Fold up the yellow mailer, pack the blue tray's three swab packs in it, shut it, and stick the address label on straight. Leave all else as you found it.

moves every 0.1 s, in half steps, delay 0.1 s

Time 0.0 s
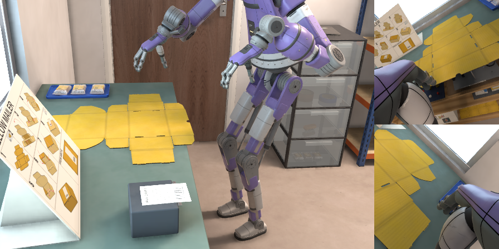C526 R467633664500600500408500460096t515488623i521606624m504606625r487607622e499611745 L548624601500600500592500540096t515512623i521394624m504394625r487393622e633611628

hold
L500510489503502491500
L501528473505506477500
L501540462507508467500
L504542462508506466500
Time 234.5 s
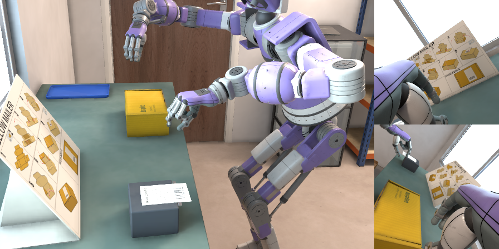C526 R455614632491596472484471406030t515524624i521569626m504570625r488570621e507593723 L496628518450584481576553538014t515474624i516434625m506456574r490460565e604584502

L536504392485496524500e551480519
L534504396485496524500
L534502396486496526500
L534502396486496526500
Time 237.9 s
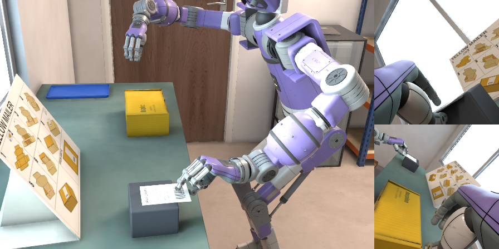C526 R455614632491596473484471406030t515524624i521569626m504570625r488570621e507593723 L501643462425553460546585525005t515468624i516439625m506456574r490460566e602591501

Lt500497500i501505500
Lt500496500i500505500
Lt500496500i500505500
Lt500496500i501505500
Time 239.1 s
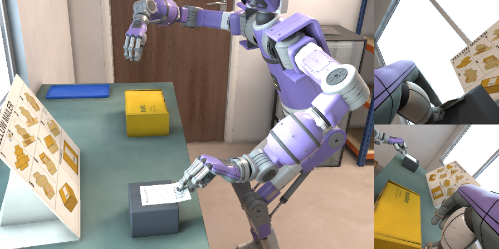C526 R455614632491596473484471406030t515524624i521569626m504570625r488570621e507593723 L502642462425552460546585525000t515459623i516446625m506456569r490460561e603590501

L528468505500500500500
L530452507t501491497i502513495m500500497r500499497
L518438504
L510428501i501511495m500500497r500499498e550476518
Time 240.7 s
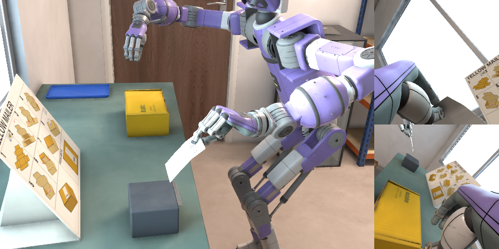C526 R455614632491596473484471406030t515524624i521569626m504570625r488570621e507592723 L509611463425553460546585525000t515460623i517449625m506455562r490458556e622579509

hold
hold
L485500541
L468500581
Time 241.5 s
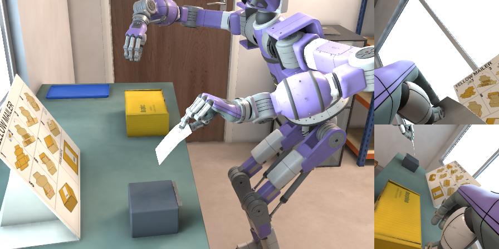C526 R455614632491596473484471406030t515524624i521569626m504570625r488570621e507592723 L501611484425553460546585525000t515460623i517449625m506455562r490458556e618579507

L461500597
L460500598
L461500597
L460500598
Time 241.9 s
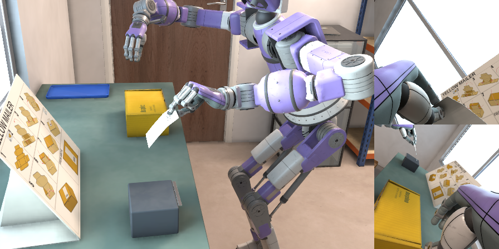C526 R455614632491596473484471406030t515524624i521569626m504570625r488570621e507592723 L492611505425553460546585525000t515460623i517449625m506455562r490458556e609583503

L461500597
L461500597
L460500595
L460500598500502500500e387554513
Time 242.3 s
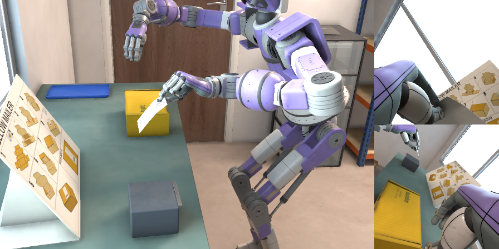C526 R455614632491596473484471406030t515524624i521569626m504570625r488570621e507592723 L484611526425553460546585525000t515460623i517449625m506455562r490458556e590594500

L461500597e383546523
L460500598
L461500597
L463500598
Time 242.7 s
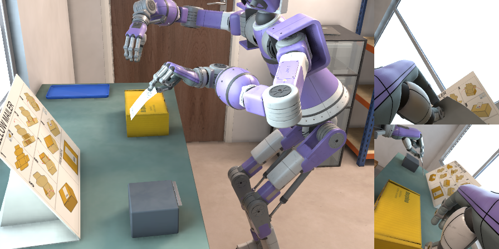C526 R455614632491596473484471405030t515524624i521569626m504570625r488570621e507593723 L476611547425553461547585525000t515460623i517449625m506455562r490458556e565605505

L461500599e390534569
L461500599e398524576
L463500601e406518579
L464500599e422532586
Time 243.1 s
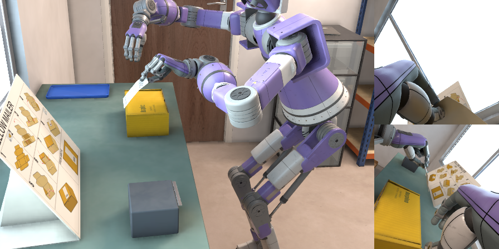C526 R455614632491596473484471406030t515524624i521569626m504570625r488570621e507593723 L468611568425553461547585525000t515460623i517449625m506455562r490458556e542613519

L464500602500502500500e437554598
L466502598e456566605
L464502599e469566612
L467500591e480556606
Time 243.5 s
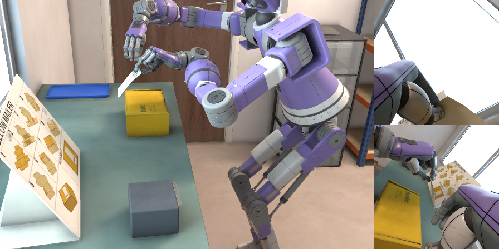C526 R455614632491596473484471405030t515524624i521569626m504570625r488570621e507593723 L460611590425553461547585525000t515460623i517449625m506455562r490458556e528623540

L481500557e491534567
L495500520
hold
L501500499
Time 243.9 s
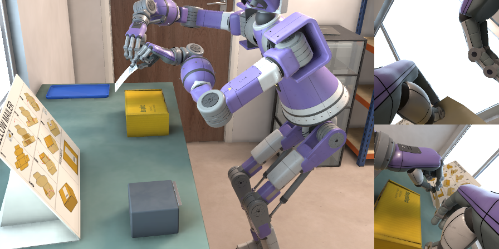C526 R455614632491596473484471406030t515524624i521569626m504570625r488570621e507593723 L457611600425553461547585524000t515460623i517449625m506455562r490458556e525630555

L503506503
L521534510501504501500e524532501
L544562515501506501500e552570509
L554562514e561574512
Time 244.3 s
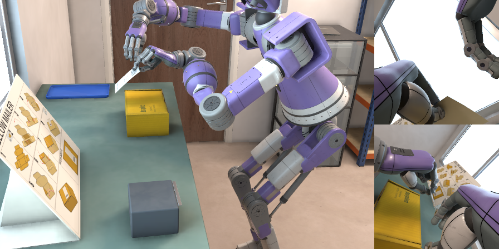C526 R455614632491596473484471406030t515524624i521569626m504570625r488570621e507593723 L460616601423553463547585524000t515460623i517449625m506455562r490458556e527633555

L554550511e557562514
L548546508e554552511
L541546507e552546509
L524528504e533528507
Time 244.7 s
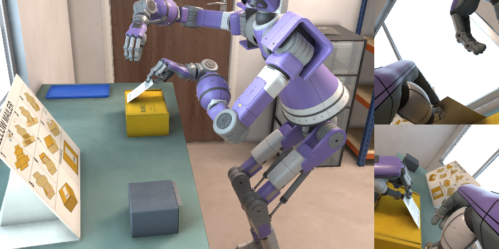C526 R455614632491596473484471406030t515524624i521569626m504570625r488570621e507593723 L471627603423553464547585524000t515460623i517449625m506455562r490458556e540647558

hold
hold
hold
hold
R504516462510488501500 L501514501
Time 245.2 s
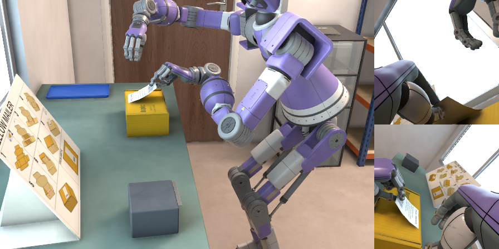C526 R455614632491596473484471406030t515524624i521569626m504570625r488570621e507593723 L473629603423552464547585524000t515460623i517449625m506455562r490458556e544650558

R506534425521478501500 L504524504500498500500
R506542405525476503500 L504530501
R506540408525476503500 L503524500t503490497i502510496r500499500e521514504
R509538411525476503500 L503516500
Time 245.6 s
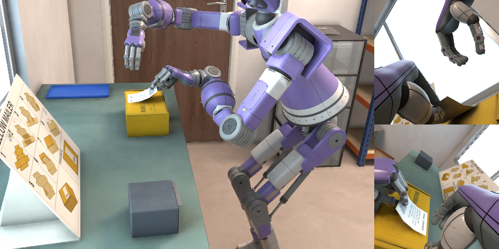C526 R456620620493598483496483402030t515524624i521569626m504570625r488570621e499593711 L474633604423552463547585524000t515460623i517449625m506455562r490458556e546652559

R509540414525478503500
R506546428520480503500
R504548453513486501500
R503548477507494501500
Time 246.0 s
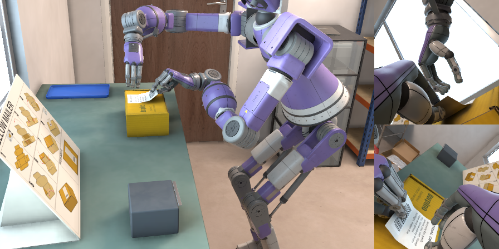C526 R457629603493600500513501401030t515524624i521569626m504570625r488570621e491592689 L474635604423552463547585524000t516459623i517449625m506455562r490457556e548653559

R501542493
R500524500
hold
hold
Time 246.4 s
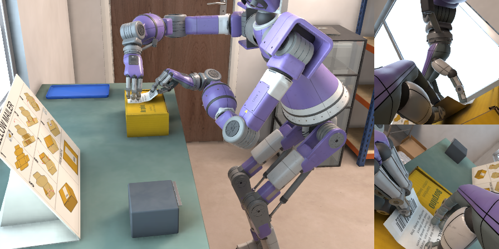C526 R458637600493600503516504401030t515524624i521569626m504570625r488570621e490595686 L474635604423552463547585524000t516459623i517449625m506455562r490457556e548653559

hold
R500502500
R500506500
R500510500
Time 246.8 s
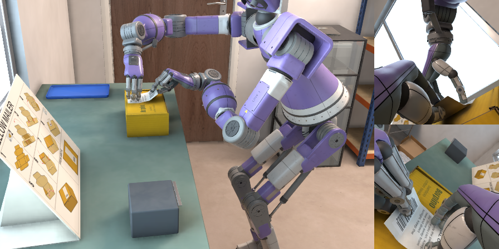C526 R458637600493600503515504401030t515524624i521569626m504570625r488570621e490595686 L474635604423552463547585524000t516459623i517449625m506455562r490457556e548653559

R500510500
R500512500i500501500
hold
hold
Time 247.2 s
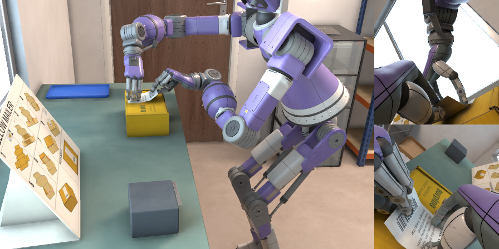C526 R458638600493600502515503401029t515524624i521567625m504570625r488570621e490595686 L474635604423552463547585524000t516459623i517449625m506455562r490457556e548653559

Ri500503501
Ri500504501
hold
hold
Ri500505501 Lt501495498i500505498
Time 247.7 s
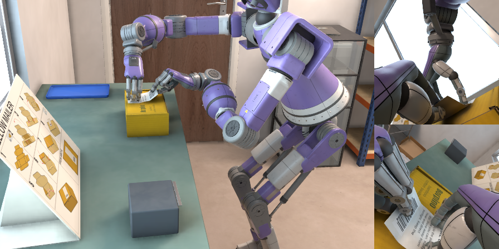C526 R458638600493600502516503401029t515524624i521567625m504570625r488570621e490596686 L474635604423552463547585524000t516459623i517449625m506455562r490457556e548653559

Lt499500500i500501500
Lt500501500i500499500
Ri500505502 Lt500502500i500498500
Ri500506502 Lt501502500i500498500
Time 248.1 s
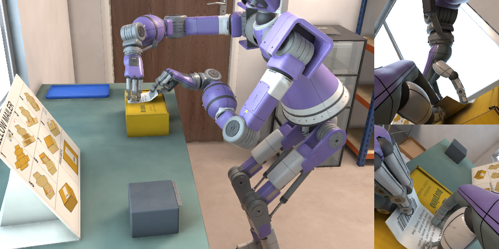C526 R458638600493600502516503401029t515524624i521568625m504570625r488570621e490596686 L474635604423552463547585524000t515461624i517448625m506455562r490457556e548653559

Lt501502500i500497500
L500500500t500507500i499492500m500501504r500502504
Ri501507501 Lt500508500r500501505
Lt500508500i499494500m500501508r500501505
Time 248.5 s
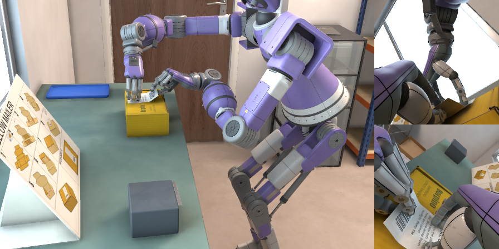C526 R458638600493600502516503401029t515524624i521568625m504570625r488570621e490596686 L474635604423552463547585524000t515465624i517444625m506456563r490457557e548653559

Lm500500504r500501505
Lt500503501r500501504
Ri500507501 Lm500500502r500501504
L506498503t501500500
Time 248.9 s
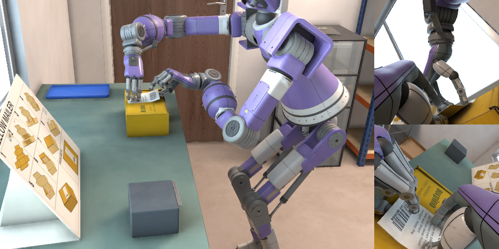C526 R458638600493600502516503401030t515524624i521568625m504570625r488570621e490596686 L474635604423552463547585524011t515473624i516438625m507456569r490459564e548653559

Ri500508501 L517496503t501498500m500500502
Ri500508502 L526496505t501497500m500500502
L533496507m500500502
L537496508t500498500m500500502
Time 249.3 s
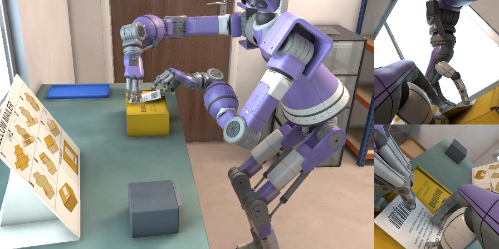C526 R458638600493600502516503401030t515524624i522570625m504570625r488570621e490596686 L477635604423552463547585524009t516472625i516438625m507457572r490460566e549654559

L543500508t499499499e531520514
Ri499505501 L550502509t499499499e540524517
R497510503 L551502511i499499501
Ri498504501 L541502509
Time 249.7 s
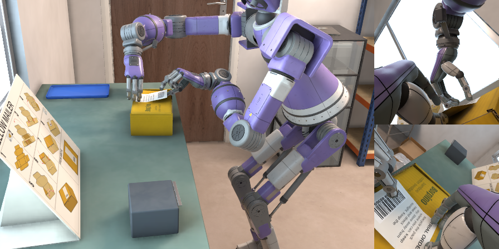C526 R458638600493600501516502401031t515524624i522571626m504570625r488570621e490596686 L485635605423552463547585524007t516470625i516438625m507457574r490460566e555657561

L517504503t500499500
Ri499502500
Ri500501500
hold
